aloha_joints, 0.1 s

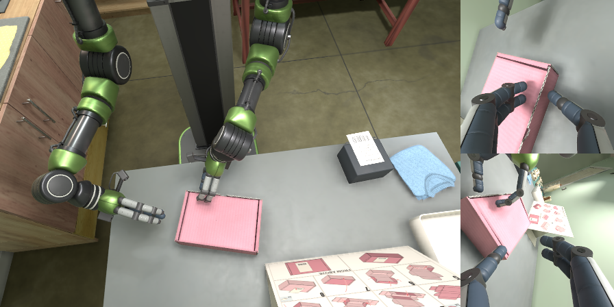R joints 17 3 88 37 -95 -77, 523 -147 172, 35 91 -24, 27 14 95, 54, tips 0 -58 146, 12 13 146, -12 14 147. L joints -25 -4 94 25 -92 12, 441 -35 77, 45 -45 -77, -87 -5 -49, 33, tips 0 25 145, 12 -24 147, -12 -25 147. Torso joints 757. Base. Camera 708 51 819, -46 1 -89, 12 99 -5
[-0.442, -0.071, 1.639, 0.445, -1.597, 0.211, 0.26, 0.000, 0.025, 0.145, 0.012, -0.024, 0.147, -0.012, -0.025, 0.147, 0.299, 0.049, 1.536, 0.651, -1.664, -1.351, 0.43, 0.000, -0.058, 0.146, 0.012, 0.013, 0.146, -0.012, 0.014, 0.147, 0.757, 0.000, 0.000, 0.000]

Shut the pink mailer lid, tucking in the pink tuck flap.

[-0.359, -0.126, 1.766, 0.394, -1.687, 0.178, 0.15, 0.000, 0.011, 0.140, 0.012, -0.013, 0.144, -0.012, -0.013, 0.143, 0.227, 0.048, 1.587, 0.540, -1.714, -1.128, 0.37, 0.000, -0.047, 0.146, 0.012, 0.015, 0.147, -0.012, 0.015, 0.147, 0.757, 0.000, 0.000, 0.000]
